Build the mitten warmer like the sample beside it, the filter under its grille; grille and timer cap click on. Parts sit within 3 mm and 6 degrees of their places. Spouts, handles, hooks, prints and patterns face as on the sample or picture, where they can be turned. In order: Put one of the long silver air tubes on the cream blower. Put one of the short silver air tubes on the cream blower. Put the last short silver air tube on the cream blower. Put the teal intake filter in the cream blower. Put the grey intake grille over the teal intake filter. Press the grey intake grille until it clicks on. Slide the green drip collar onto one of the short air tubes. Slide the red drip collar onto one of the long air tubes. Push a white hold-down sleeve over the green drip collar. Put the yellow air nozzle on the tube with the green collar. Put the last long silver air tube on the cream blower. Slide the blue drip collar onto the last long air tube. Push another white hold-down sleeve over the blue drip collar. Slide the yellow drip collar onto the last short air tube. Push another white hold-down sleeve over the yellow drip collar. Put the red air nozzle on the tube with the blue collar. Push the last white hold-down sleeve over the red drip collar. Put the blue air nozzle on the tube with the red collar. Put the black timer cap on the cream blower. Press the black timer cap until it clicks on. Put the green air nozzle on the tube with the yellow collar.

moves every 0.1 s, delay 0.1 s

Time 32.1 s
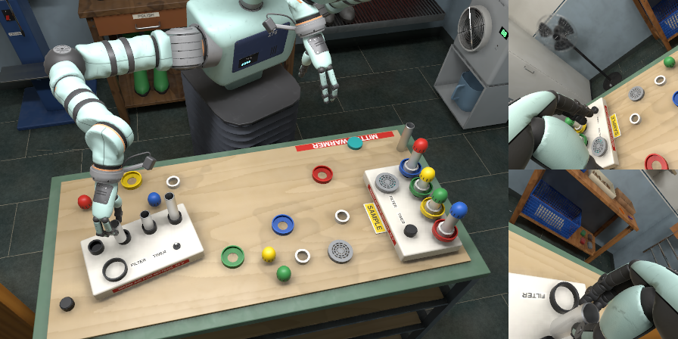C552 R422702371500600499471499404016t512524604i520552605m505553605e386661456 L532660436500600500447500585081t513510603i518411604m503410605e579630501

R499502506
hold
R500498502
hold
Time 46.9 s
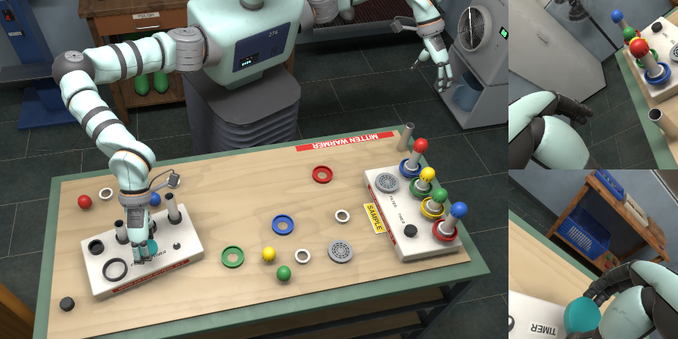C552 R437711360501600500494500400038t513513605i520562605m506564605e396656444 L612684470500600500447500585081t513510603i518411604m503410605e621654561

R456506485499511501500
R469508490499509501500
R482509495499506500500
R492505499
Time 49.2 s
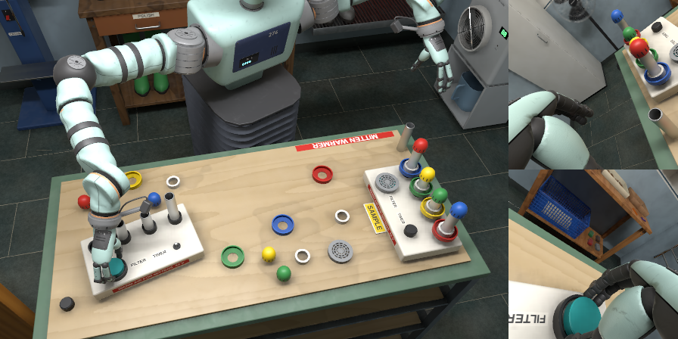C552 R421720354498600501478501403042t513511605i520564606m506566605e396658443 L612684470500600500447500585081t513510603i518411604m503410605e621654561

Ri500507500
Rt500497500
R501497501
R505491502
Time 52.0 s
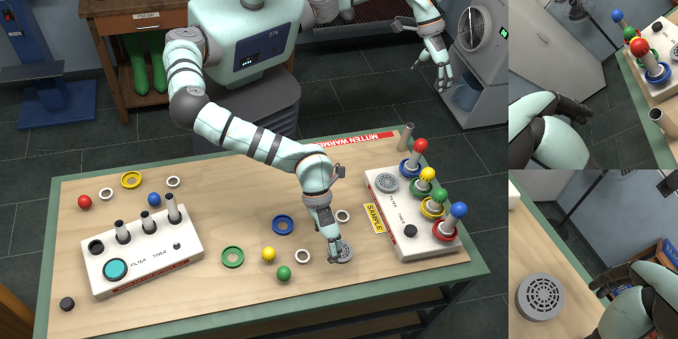C552 R542721369499600501534501406069t512498605i520580606m506580605e466661419 L612684471500600500447500585081t513510603i518411604m503410605e621654561

R513511503
R504506501
hold
hold
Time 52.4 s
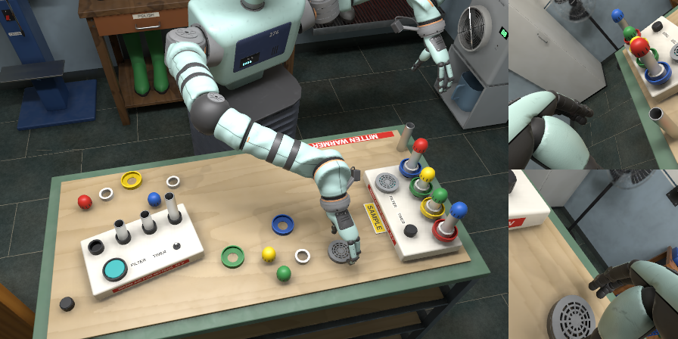C552 R551726370499600500538501407069t512498605i520580606m506580605e474666420 L613684471500600500447500585081t513510603i518411604m503410605e621654561

R498498501
R498499501
R497504500
R496509500t500502500i500498500m500496500
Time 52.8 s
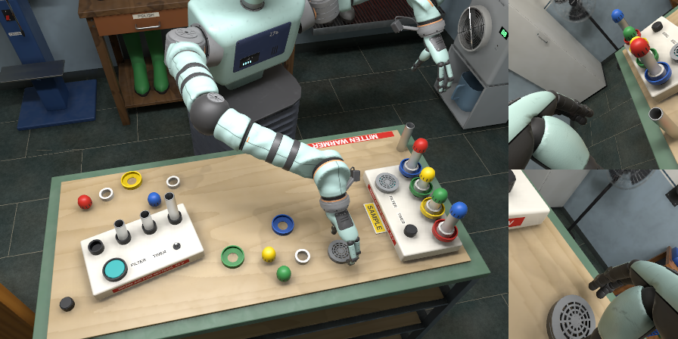C552 R551726370500600500538500407069t512498605i520580606m506580605e473666420 L613684471500600500447500585081t513510603i518411604m503410605e621654561

R497510500t500504500i500496500m500495500
R498509500i500496500m500495500
R499504501t500503500i500496500m500495500
Rt500503500i500496500m500495500
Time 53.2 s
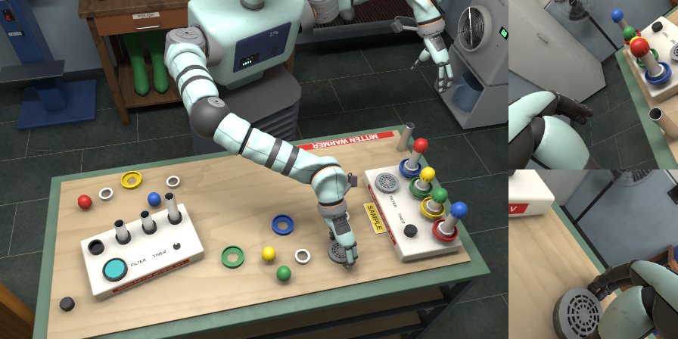C552 R550731370500600500537500407061t513502605i520576606m506575605e473669420 L612684471500600500447500585081t513510603i518411604m503410605e621654561

R499499501500499499500t500503500i500496500m500495500
Rt500503500i500496500m500495500
Rt500498500i500496500m499500500
Ri500496500m500501500
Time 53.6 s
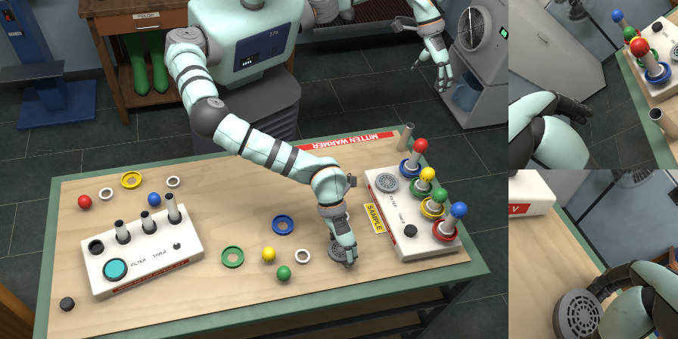C552 R550731370500600500538500408056t513503605i520572606m506571605e473669420 L612684471500600500447500585081t513510603i518411604m503410605e621654561

Rt500501500i500501500m500499500
Rt501512500i500498500m500495500
R497498501t501520499i499494500m500491499
Rt501522498i499490499m500490498
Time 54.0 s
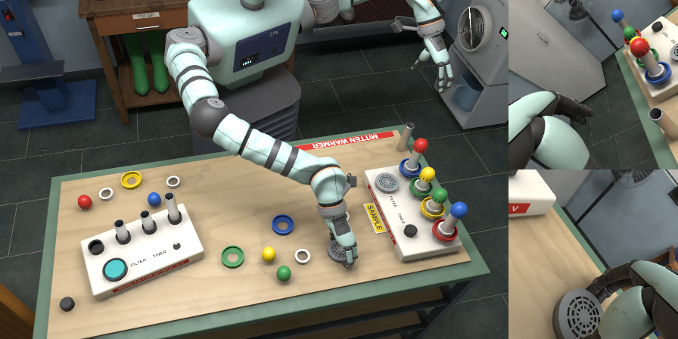C552 R550731370500600500538500408054t513504605i520571606m505570605e473669420 L613684471500600500447500585081t513510603i518411604m503410605e621654561

Rm500489497
Rt500520498i499489499m500487497
Rt500521498m500488498
hold
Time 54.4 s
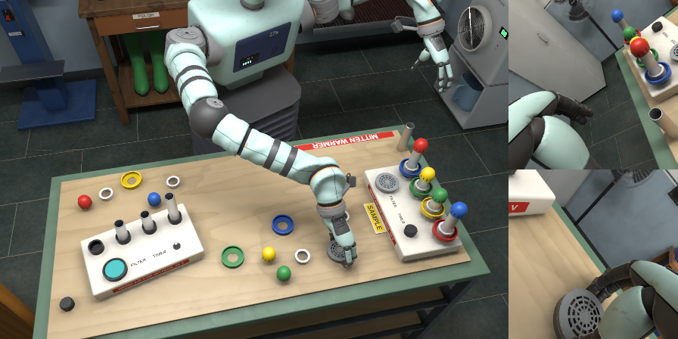C552 R550731370500600500538500408052t513505605i520570605m505570605e473669420 L612684471500600500447500585081t513510603i518411604m503410605e621654561

R497494501
R494485500
R484477499500502500500e489485499
R471473498500504500500
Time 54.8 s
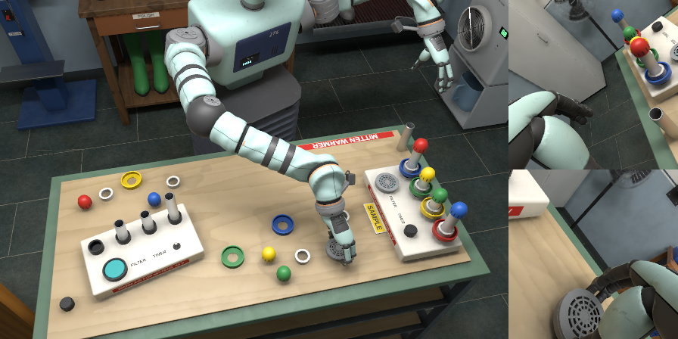C552 R548727370500600500538500407052t513505605i520570605m505570605e471667419 L613684471500600500447500585081t513510603i518411604m503410605e621654561

R459474497500505500500
R451478496500506500500
R448483494500507500500
R446487494500508501500
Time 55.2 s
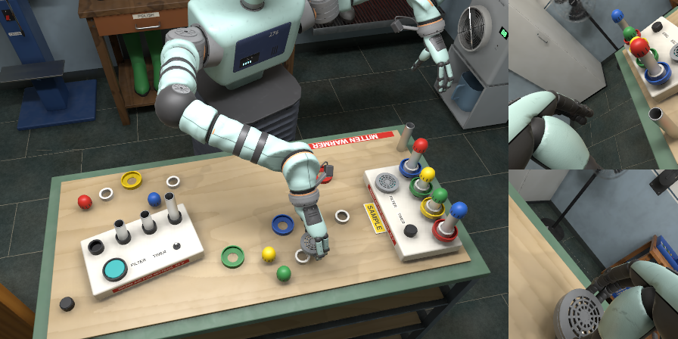C552 R530717368501600499530499405052t513505605i520570605m505570605e456658418 L612684471500600500447500585081t513510603i518411604m503410605e621654561

R446490495501508501500
R446491495501508500500e463493507
R446492494500509500500e464494509
R446492494500509501500e466497510
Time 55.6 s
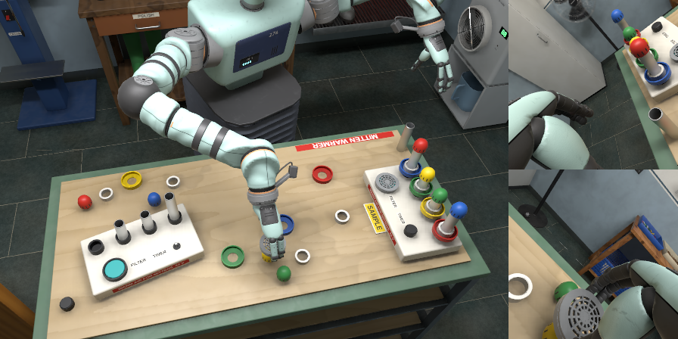C552 R506713365501600499518499402052t513505605i520570605m505570605e437654421 L612684470500600500447500585081t513510603i518411604m503410605e621654561

R446493495501509501500e468498511
R446494495501509501500e469500512
R446494494500509500500e469501514
R446495494500509500500e472502514
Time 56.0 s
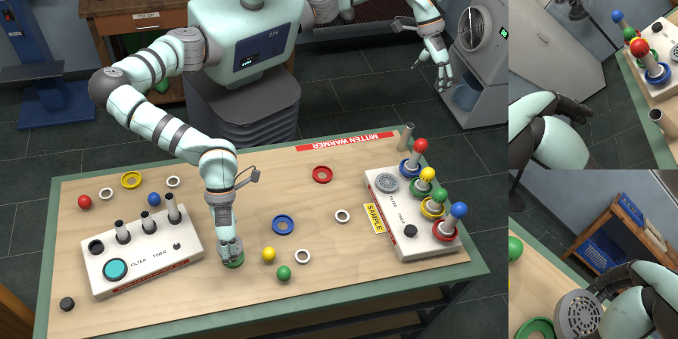C552 R482711362500600500504500400052t513505605i520570605m505570605e421653426 L612684470500600500447500585081t513510603i518411604m503410605e621654561

R447496495500509501500e474502515
R448497495500508501500e477502515
R447497495500508500500
R447497495500508500500
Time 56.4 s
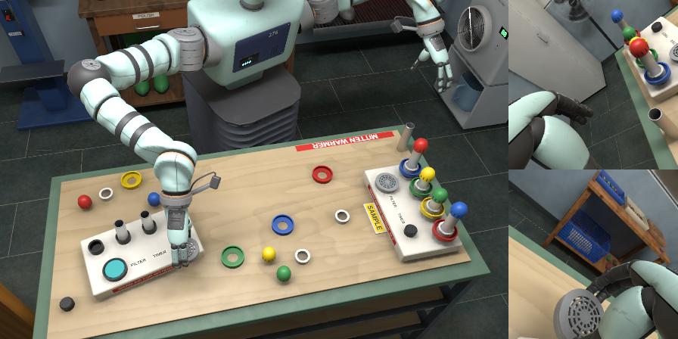C552 R458710359501600500491500400052t513505605i520570605m505570605e408654434 L612684470500600500447500585081t513510603i518411604m503410605e621654561

R446498494500508501500
R446500494500508501500
R449503495500507500500
R452507496499506500500
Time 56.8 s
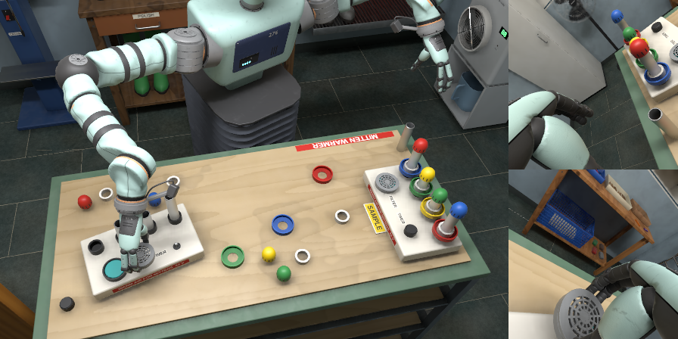C552 R434710356500600500479500402052t513505605i520570605m505570605e399656441 L612684470500600500447500585081t513510603i518411604m503410605e621654561

R462509497499505501500
R477511498500504501500
R490508499
R497502501
